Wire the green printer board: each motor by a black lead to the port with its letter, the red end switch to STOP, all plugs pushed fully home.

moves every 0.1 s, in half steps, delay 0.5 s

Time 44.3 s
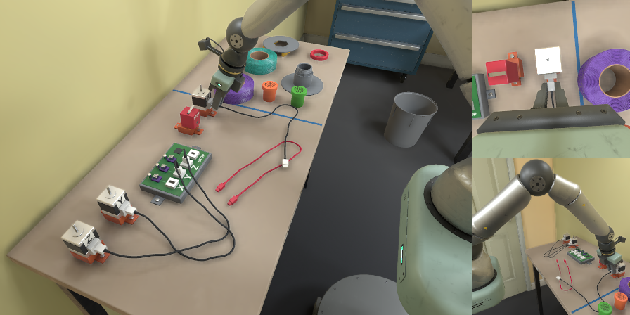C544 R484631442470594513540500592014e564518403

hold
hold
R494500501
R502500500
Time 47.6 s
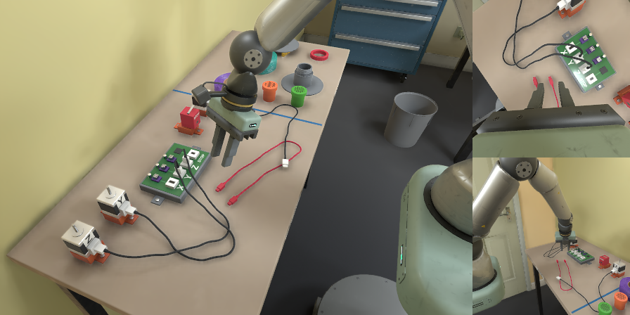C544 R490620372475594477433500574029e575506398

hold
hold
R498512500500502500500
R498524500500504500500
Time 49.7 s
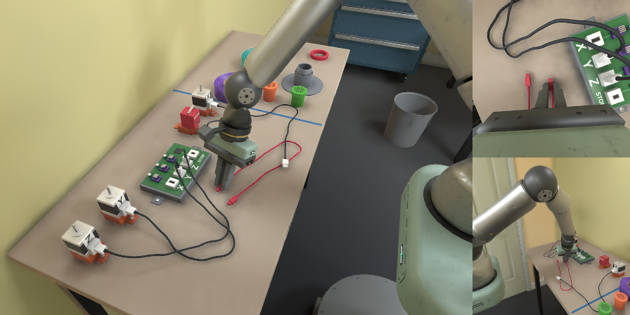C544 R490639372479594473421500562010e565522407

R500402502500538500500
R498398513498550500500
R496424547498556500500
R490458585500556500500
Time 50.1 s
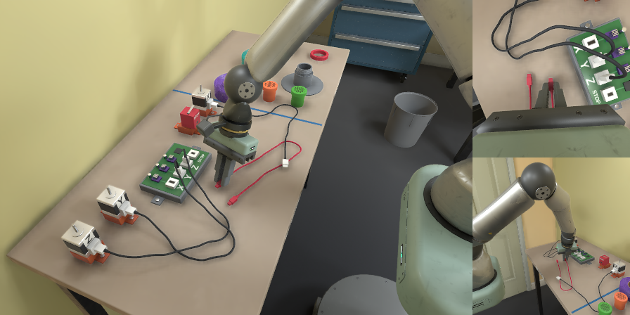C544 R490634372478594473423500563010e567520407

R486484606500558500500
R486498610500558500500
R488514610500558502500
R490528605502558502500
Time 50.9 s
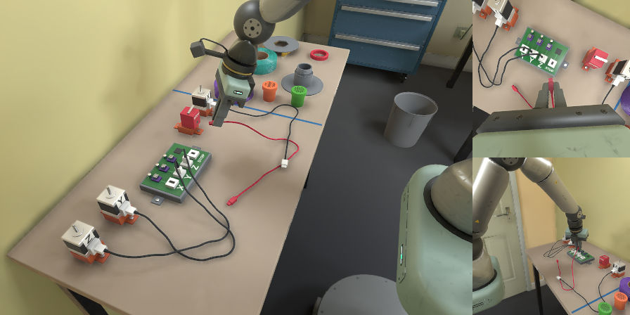C544 R487610398465594495488501599010e578500391

R479548510500516500500
R485528505
R492510501
hold
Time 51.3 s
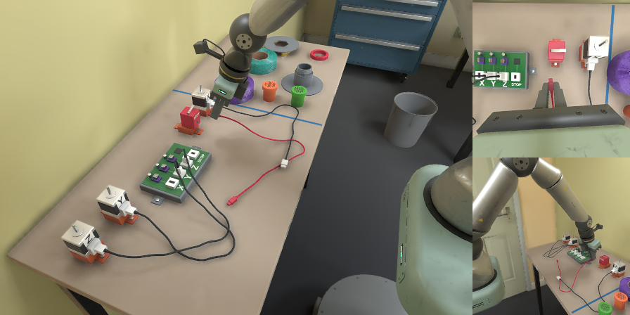C544 R484622417466594510529500596010e568503390

hold
hold
R490502502502500502500
R481502505502502502500
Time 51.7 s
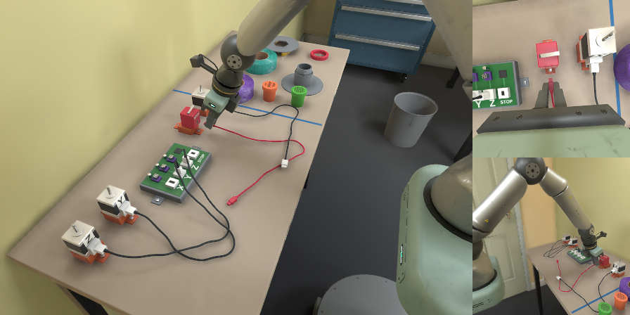C544 R480631419467594514539500592010e558510389

R477500508e493512507
R479498510
R478498504
R477498498
R481498507
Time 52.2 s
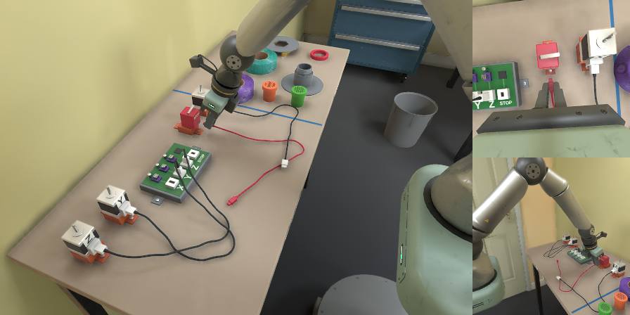C544 R479631419467593514539500592010e557510389

R483498517
R480498514501500506500
R485498505
R482498503
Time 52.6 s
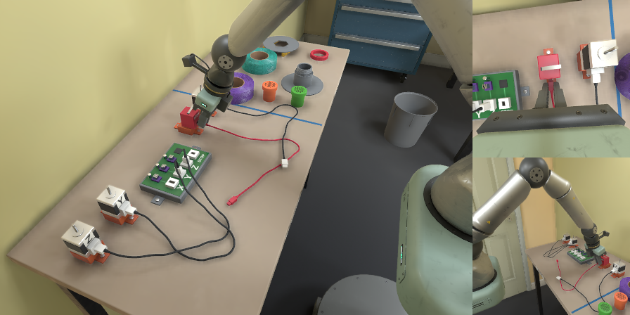C544 R475631421468594515540499592010e555513390

hold
hold
R492498501
R502500498
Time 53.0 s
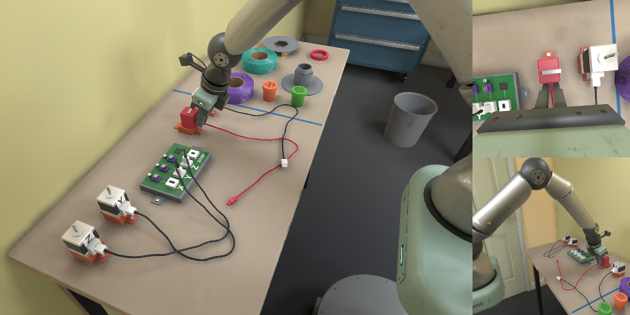C544 R474631422468594514540500592010e555514392

R504500497
hold
hold
R502500498500500500515
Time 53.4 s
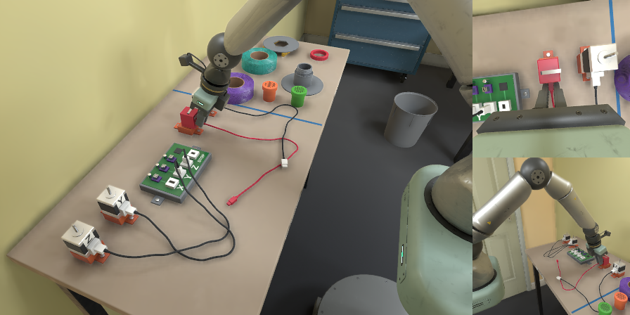C544 R474631422469594514540500592010e554514391

hold
hold
R502500500
R502494500
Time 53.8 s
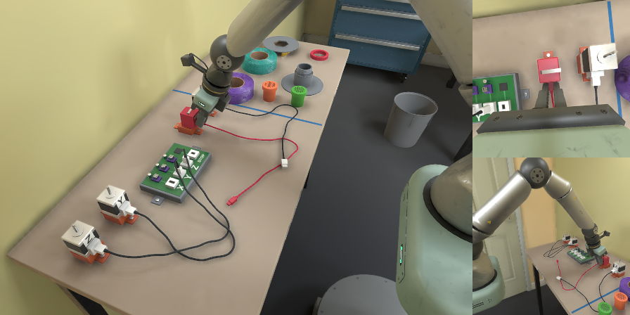C544 R474631421466593515540500591010e554513390

R504482499
R509462492498498500500
R513436483
R520426464498488502500
R525436435499474508500
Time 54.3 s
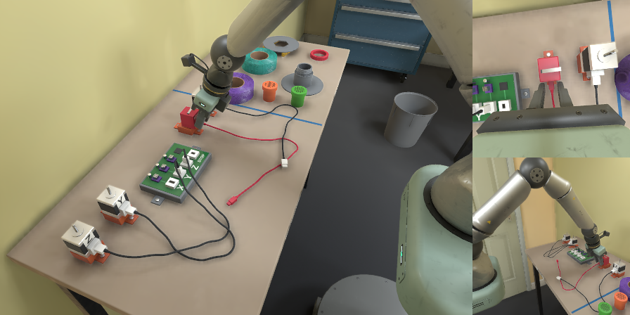C544 R474631421466593515540500591025e555513390

R530454416496462513500
R532474401495452517500
R535490399495446519500
R535498397495444519500
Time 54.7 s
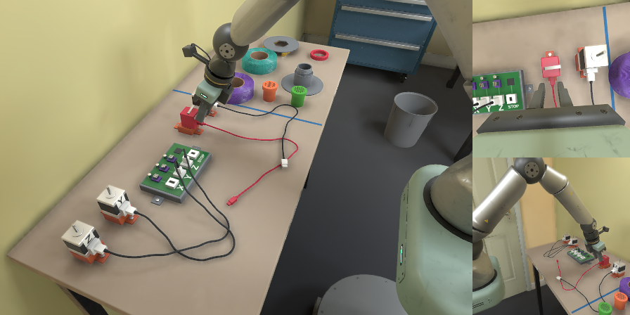C544 R476622420466593514540501592025e560507388

R535502397495444519500
R535508397495446519500
R533518399493446519500
R530534405493446519500
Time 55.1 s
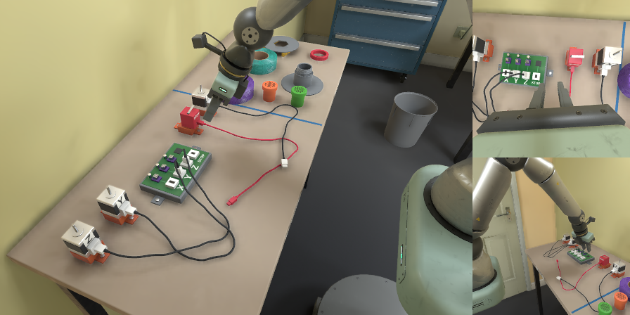C544 R483612402455589502513505599025e575499388

R524550425495446519500
R514562451495448517500
R508558478494460513500
R505540493497474509500e513600553
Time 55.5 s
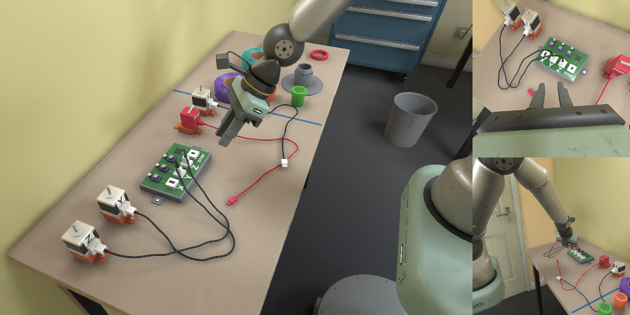C544 R491612379447582479471506595025e589504400

R501520496499486506500e509558527
R500508500498494502500
hold
hold
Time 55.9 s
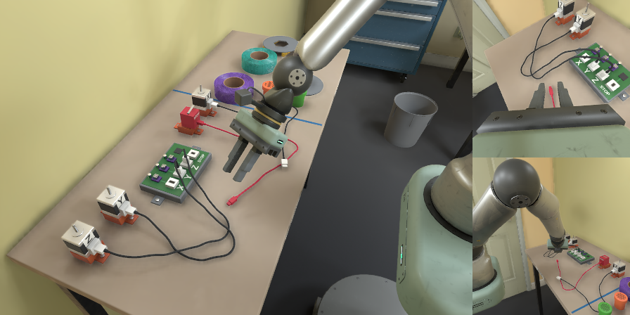C544 R496622362450574455435502576025e592526419

hold
R498512500500504500497
R498524500
R500536498502504500500
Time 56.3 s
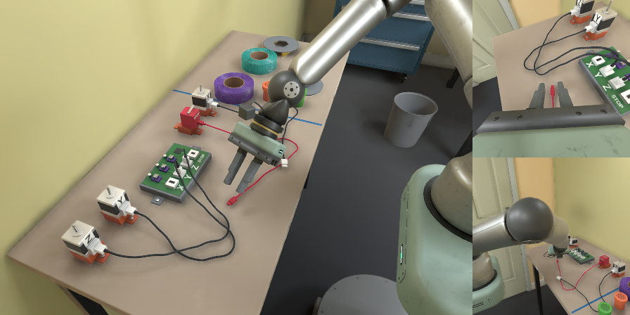C544 R497628361453570447425500566025e594540427

R500542498502504500500
R500532500
R500520502500502500500
R500510500
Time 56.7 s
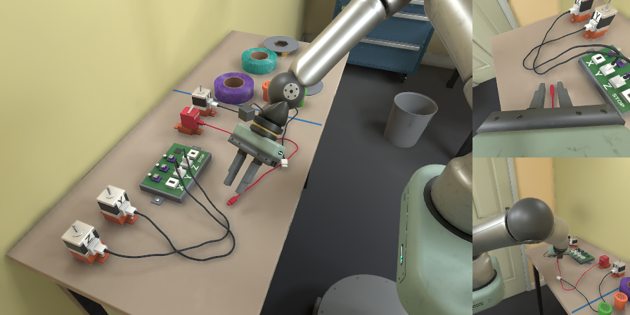C544 R496630361452570447426500567022e594540427

hold
R500500500
R500500500500500500478
hold
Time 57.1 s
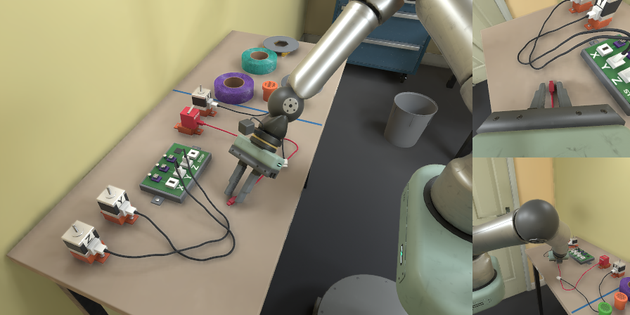C544 R496637361451571449427500569022e589542426

hold
hold
hold
hold
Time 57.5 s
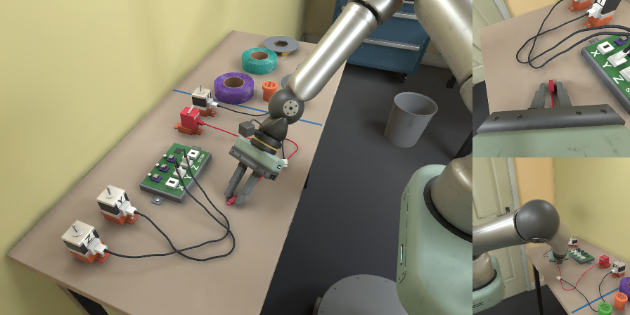C544 R496638361451571449428500569021e588542426

R500492500
R500482500500500498500
R500466500495506495500
R500452500490516488500
R500442502483532472500
R498438502474548458500
R493436507467558451500
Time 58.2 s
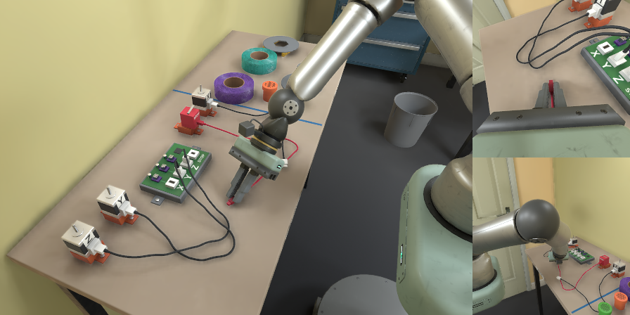C544 R496637361451571449428500569010e588541426

R485440517465562449500
R476450528465562447500
R470460538465560447500
R465472547467562447500
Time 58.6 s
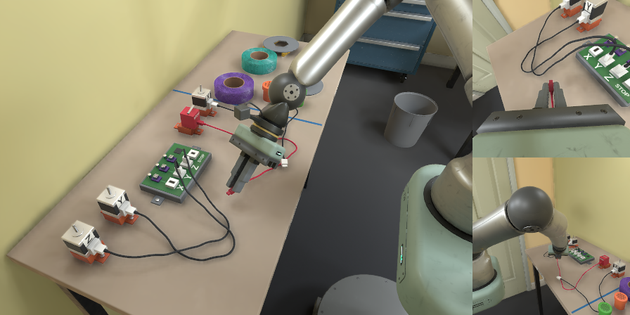C544 R496627362452573450439513578010e591532423

R462482549467562447500
R460490551467562447500e455502485
R460496553467562447500
R460500553467562447500
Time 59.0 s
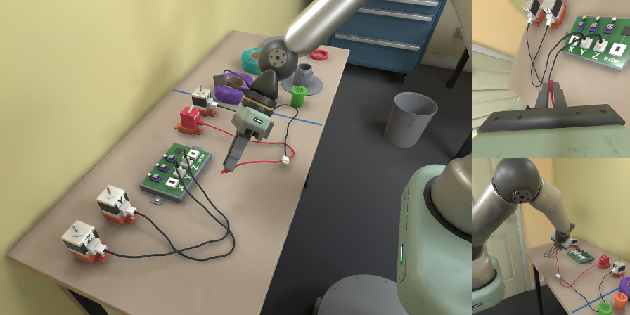C544 R493614365459577451492550586010e589518414

R460502551467564447500
R460506551467564447500
R462512549467562449500
R472532537467560451500
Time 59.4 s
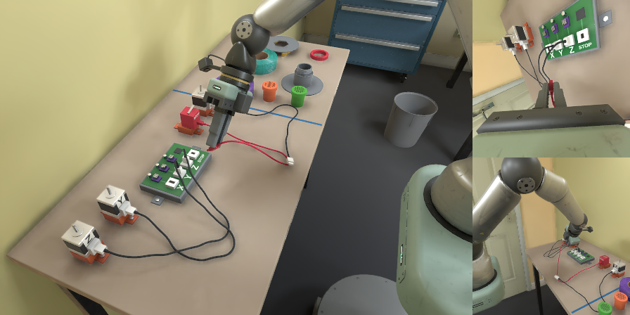C544 R485610376468579448552561560010e580515409

R484550523470554454500
R492552512480540467500e478540514
R496546503488524480500e488530512
R500530500494510491500
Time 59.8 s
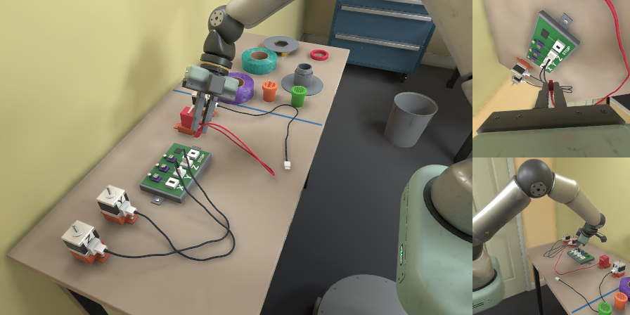C544 R476610388474576441592539510010e568520407

R500518500
hold
R500502500
hold
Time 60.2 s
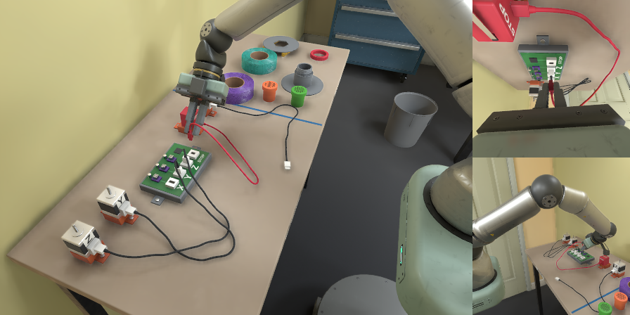C544 R472619394474572435594504467010e560529408

R500500500
R500502500
R500510500500502500500
R500518500502502500500
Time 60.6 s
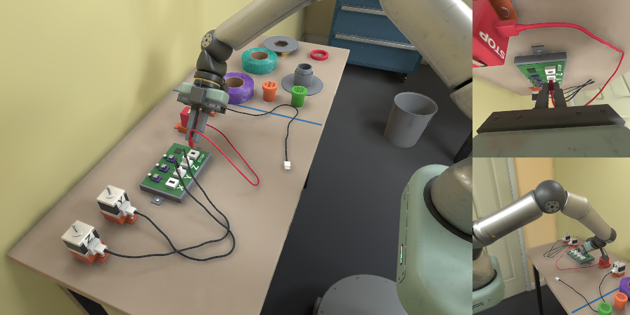C544 R472624394474571435593500463010e559532410

R500522500
R500524500
R496522503
R494518501
R504520497
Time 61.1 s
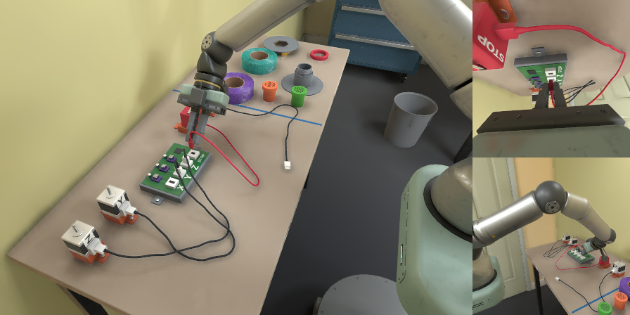C544 R472625394473571435592500462010e559532410

R511524494
R508526497
R502520498
hold
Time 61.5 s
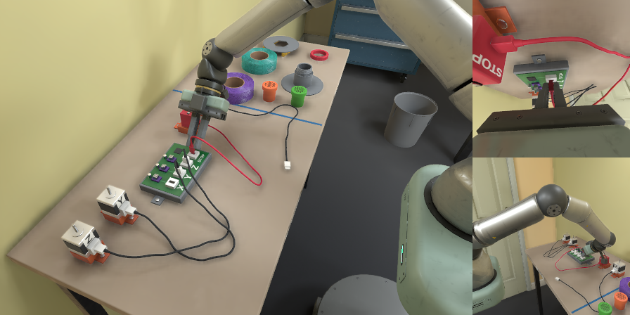C544 R472629394474571435593500462010e558535410

R502522498
hold
hold
R500508498
